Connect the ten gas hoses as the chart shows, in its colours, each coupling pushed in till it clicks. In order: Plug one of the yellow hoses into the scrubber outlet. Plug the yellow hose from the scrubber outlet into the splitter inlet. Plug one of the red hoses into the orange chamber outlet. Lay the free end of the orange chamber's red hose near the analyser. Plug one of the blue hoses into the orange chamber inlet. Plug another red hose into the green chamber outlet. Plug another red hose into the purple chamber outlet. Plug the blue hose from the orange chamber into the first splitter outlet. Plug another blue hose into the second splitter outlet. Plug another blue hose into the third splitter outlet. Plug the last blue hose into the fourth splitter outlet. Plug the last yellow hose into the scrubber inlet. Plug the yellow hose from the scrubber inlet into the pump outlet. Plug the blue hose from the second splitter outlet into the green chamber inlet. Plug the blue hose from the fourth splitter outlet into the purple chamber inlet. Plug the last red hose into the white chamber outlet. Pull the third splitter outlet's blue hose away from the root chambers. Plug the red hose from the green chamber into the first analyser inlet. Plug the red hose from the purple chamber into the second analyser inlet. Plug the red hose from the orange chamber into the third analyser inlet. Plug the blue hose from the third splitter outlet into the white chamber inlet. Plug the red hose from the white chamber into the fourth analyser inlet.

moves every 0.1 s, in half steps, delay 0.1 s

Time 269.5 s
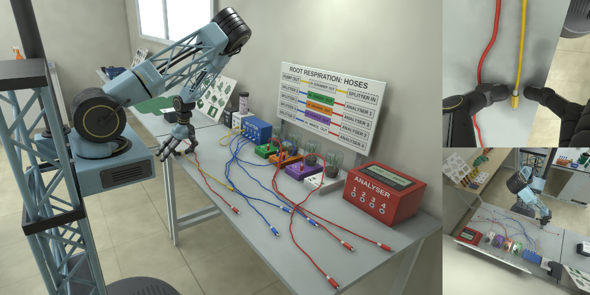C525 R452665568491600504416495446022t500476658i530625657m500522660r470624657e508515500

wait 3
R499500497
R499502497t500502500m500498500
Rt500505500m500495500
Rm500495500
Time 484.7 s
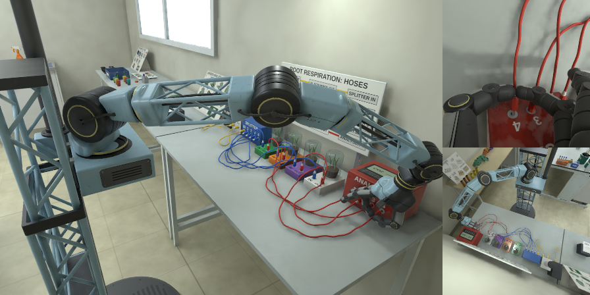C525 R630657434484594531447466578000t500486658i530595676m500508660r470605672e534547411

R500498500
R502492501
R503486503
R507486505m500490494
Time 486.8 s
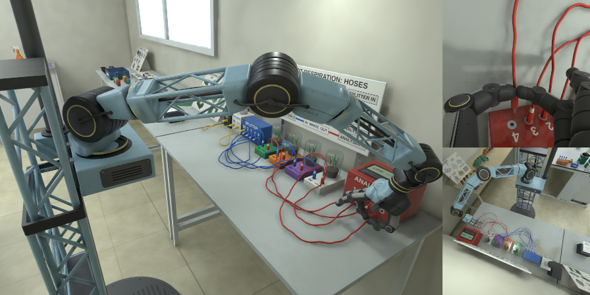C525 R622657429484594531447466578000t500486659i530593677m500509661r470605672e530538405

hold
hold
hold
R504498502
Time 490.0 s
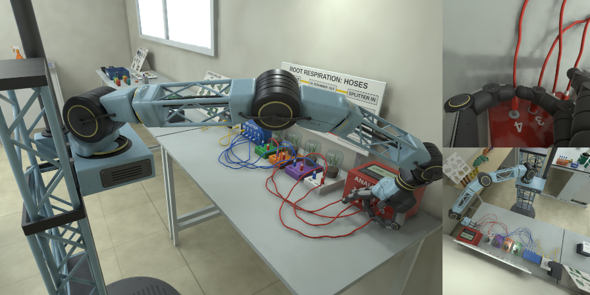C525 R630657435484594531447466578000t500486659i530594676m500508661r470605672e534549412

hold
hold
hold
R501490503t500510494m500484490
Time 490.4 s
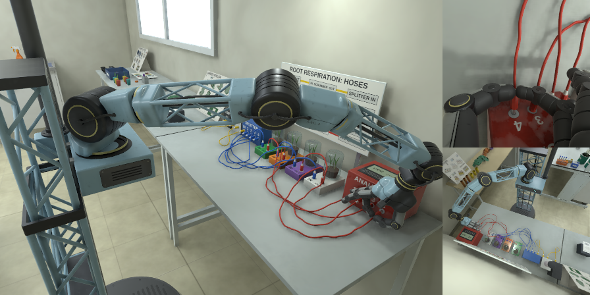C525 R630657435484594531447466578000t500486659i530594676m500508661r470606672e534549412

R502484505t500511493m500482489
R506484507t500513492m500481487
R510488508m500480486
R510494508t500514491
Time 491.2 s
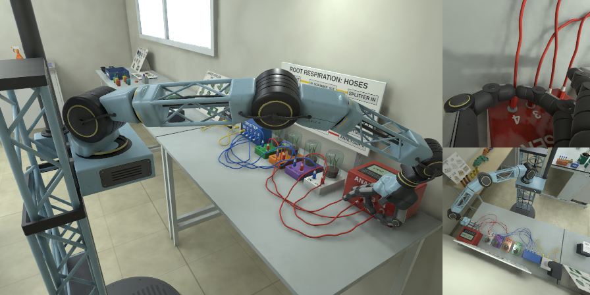C525 R631655435484594530448466578000t500486659i530594676m500508661r470606672e535549413

R515492517
R517492518
R516496515
hold
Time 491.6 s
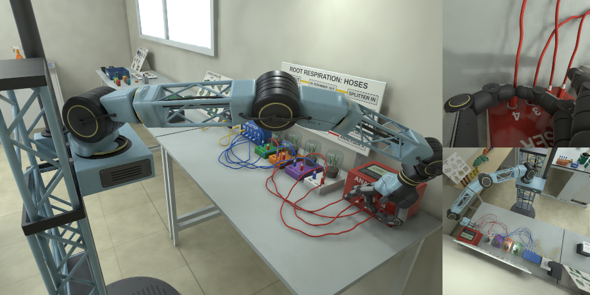C525 R633655436485594531447466577000t500486660i530594676m500508661r470606672e535550414

R510494513497500501500
hold
hold
R506496507
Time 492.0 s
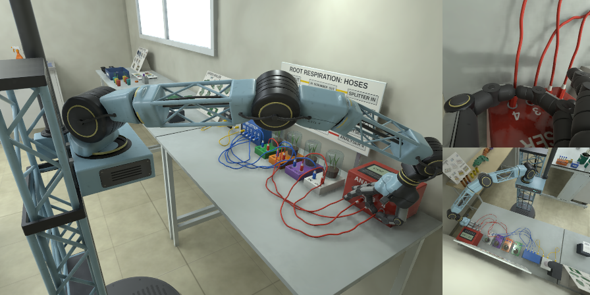C525 R633655436485594530446466577000t500486660i530594676m500508661r470606672e535550414

R502496501
Rt500509493i500508496m500487490
R501496503t500500496i500520489m500501496r500509494
Rt500493499i500524486m500510499r500517487
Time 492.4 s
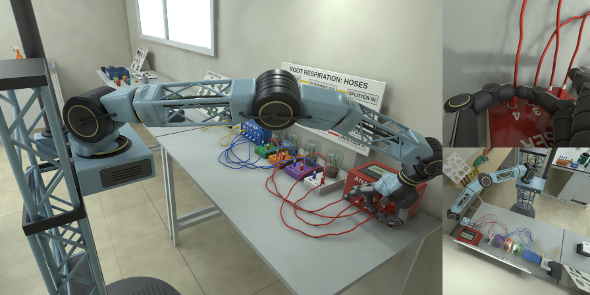C525 R633655436485594530446466577000t500486659i530602672m500508660r470607671e535550414

R501496503t500492499i500520487m500512500r500515488
Rt500492500i500513490m500511501r500513489
Rt500494500m500505501r500508493
Rt500498500m500501500r500509492
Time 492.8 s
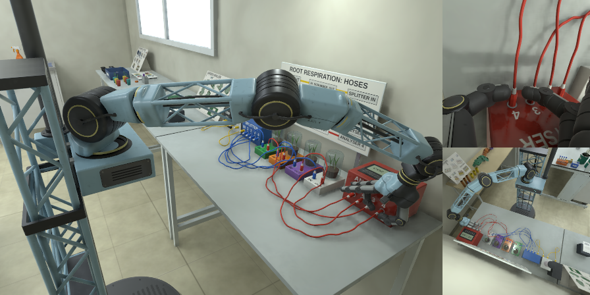C525 R633655436485594530446466577019t500478658i530623658m500520660r470620661e535550414

Rt500501500r500508493
R501500503r500507493
Rt500501500r500507493
Rr500504496
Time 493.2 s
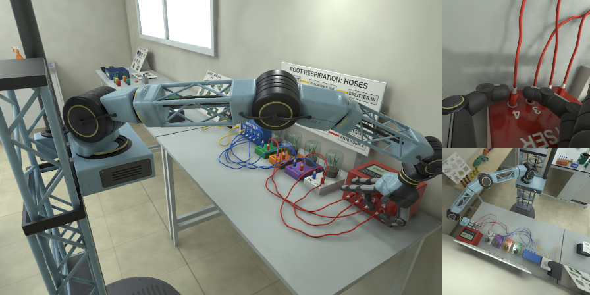C525 R633655436484594530447466578019t500478658i530624657m500520660r470629653e535550414

Rr500500499
R498496499r500497502
R499482493
R498462484r500498502
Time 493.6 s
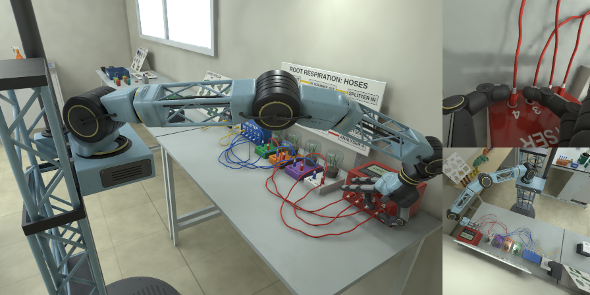C525 R633653435484594530447466578019t500478658i530624657m500520660r470626655e535549414

R491446475r500499502
R479440468
R455446462
R434456460
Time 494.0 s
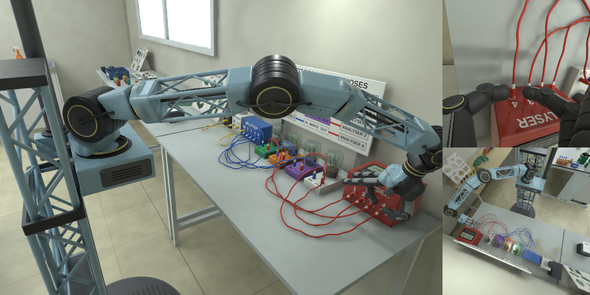C525 R628642429484594530447467578019t500478658i530624657m500520660r470625656e531535408

R418460458t500496500m500504500
R406460455t500492500m500507500
R399460451t500489501m500510500
R397460450t500488501m500511500
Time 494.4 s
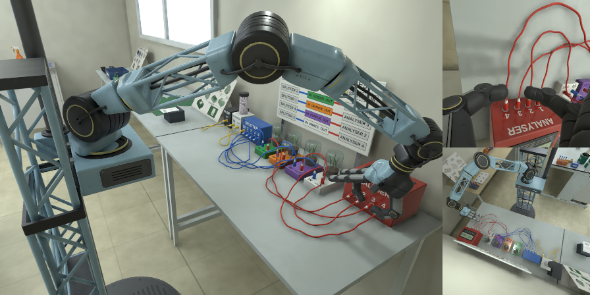C525 R609634420485594530447467578031t500472658i530624657m500526660r470625657e518512397

R401460451t500491501m500509501
R402462454t500494501
R413466458m500503501
R432472466
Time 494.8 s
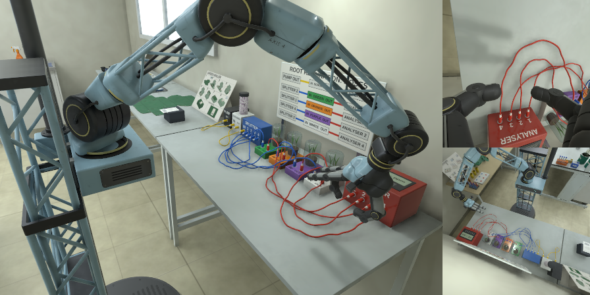C525 R589626410485594530447467578048t500463659i530624657m500535661r470625657e504495390

R459484479
R484494491
hold
hold
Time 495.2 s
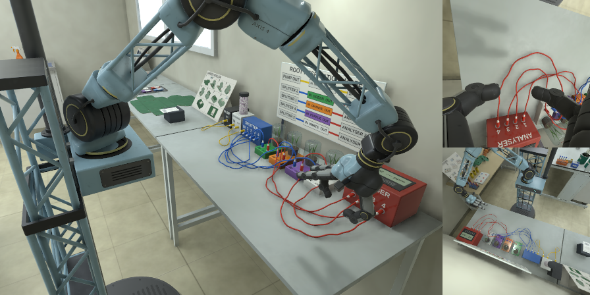C525 R583624408484594530447466578050t500462659i530624657m500535661r470625657e500491389

hold
hold
hold
hold
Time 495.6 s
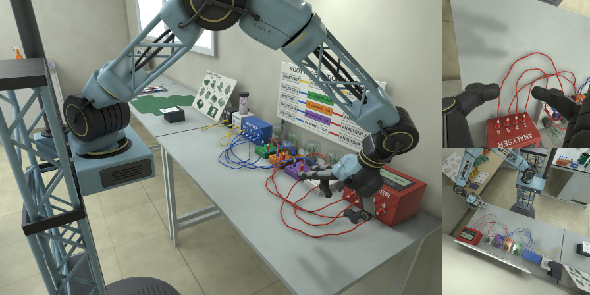C525 R583624407484594530447466578050t500462659i530624657m500535661r470625657e500491389

hold
hold
hold
hold
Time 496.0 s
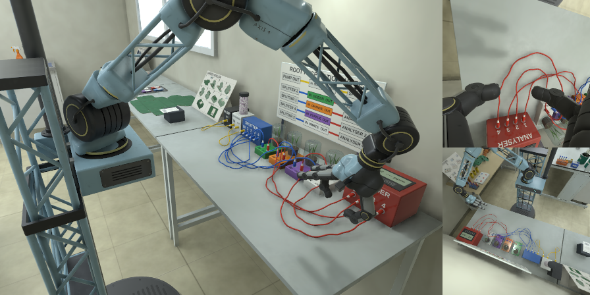C525 R583624407484594530447466578050t500462659i530624657m500535661r470625657e500491389

done
